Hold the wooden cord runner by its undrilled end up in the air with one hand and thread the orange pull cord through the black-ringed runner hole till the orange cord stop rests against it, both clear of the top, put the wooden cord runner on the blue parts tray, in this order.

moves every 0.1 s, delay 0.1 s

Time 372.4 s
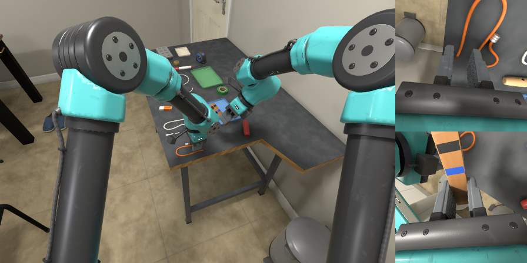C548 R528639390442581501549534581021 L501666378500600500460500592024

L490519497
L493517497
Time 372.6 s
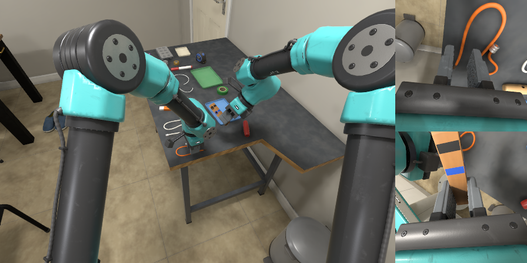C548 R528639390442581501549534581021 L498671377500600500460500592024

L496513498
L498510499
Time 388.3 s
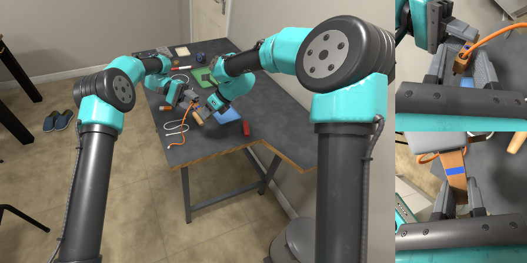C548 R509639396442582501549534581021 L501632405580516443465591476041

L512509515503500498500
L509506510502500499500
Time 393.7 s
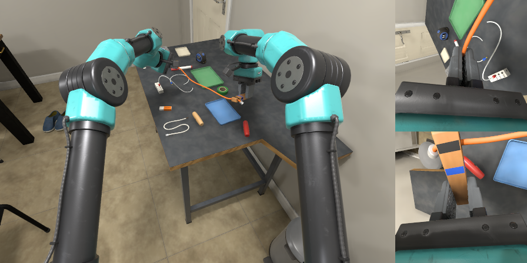C548 R551628412502593462432529567021 L477626467557558558460582459003

hold
hold
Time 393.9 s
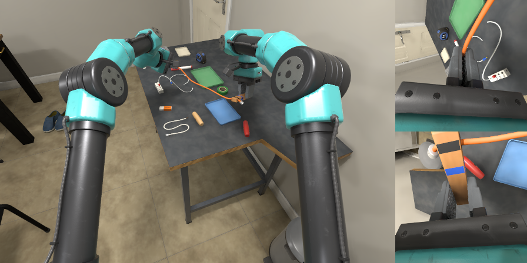C548 R551628412502593462432529567021 L477626467557558558460582459003

hold
L499500501
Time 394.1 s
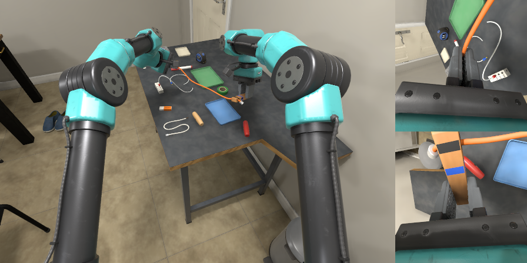C548 R551628412502593462432529567021 L477626467557558558460582459003

L497500503
L495500505
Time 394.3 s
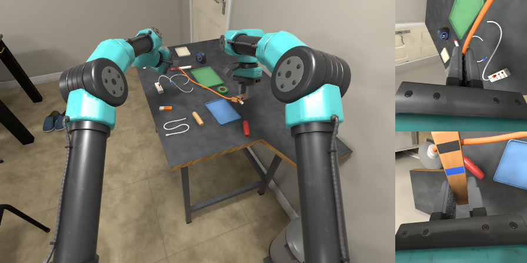C548 R551628412502593462432529567021 L477626467557558558460582459003

L494500506
L495500505
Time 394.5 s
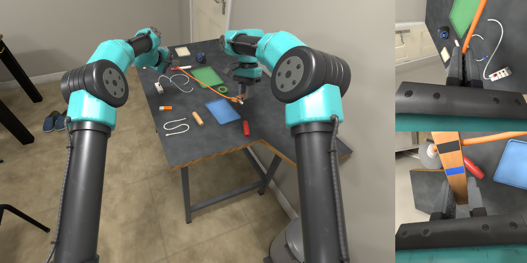C548 R551628412502593462432529567021 L475626468557558558460582459003

L496500503
hold
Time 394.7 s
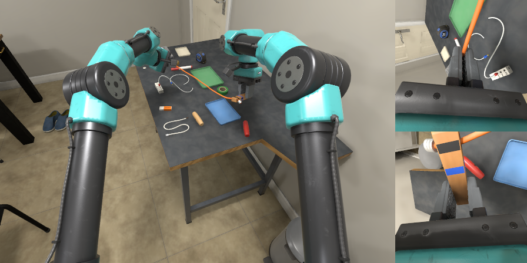C548 R551628412502593462432529567021 L475626469557558558460582459003

L499500501
hold
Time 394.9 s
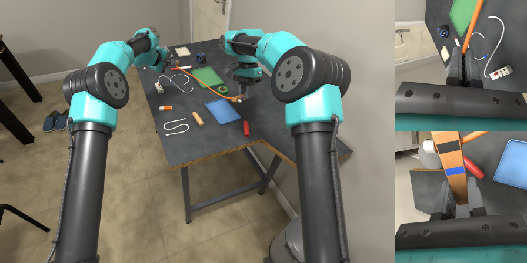C548 R551628412502593462432529567021 L474626469557558558460582459003

hold
hold
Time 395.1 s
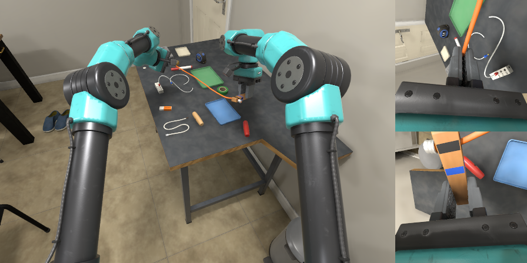C548 R551628412502593462432529567021 L474626469557558558460582459003

hold
hold
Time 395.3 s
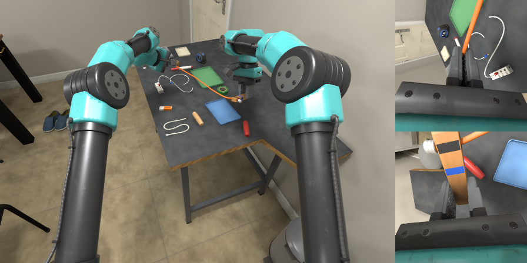C548 R551628412502593462432529567021 L474626469557558558460582459003

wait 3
L499500501
L498500501
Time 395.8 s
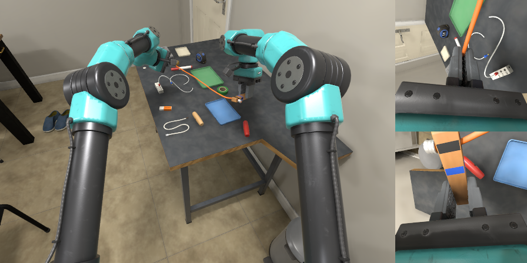C548 R551628412502593462432529567021 L474626469557558558460582459003

L498500502
hold
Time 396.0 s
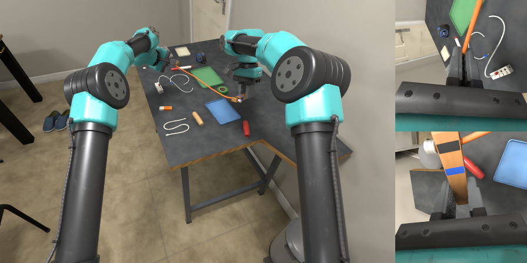C548 R551628412502593462432529567021 L474626470557558558460582459003

L499501501
hold
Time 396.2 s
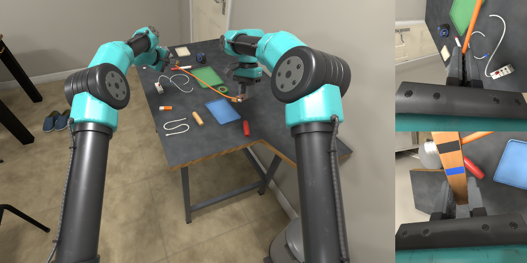C548 R551628412502593462432529567021 L473626470557558558460582459003

hold
hold
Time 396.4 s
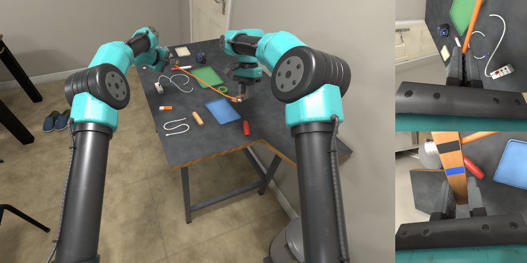C548 R551628412502593462432529567021 L473626470557558558460582459003

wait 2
R498504504501496500500 L502503500500500501500
R496508508502493501500 L505508500498500502500
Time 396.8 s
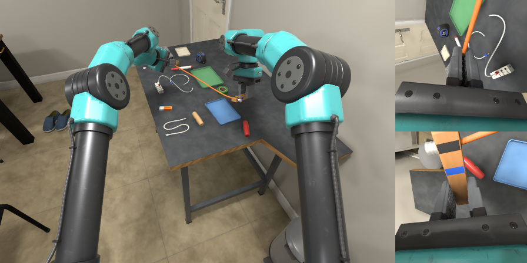C548 R551628412502593462431528567021 L473626470557558558460582459003

R494514513503489502500 L508514500497499503500
R493519517504485503500 L510518500496499504500
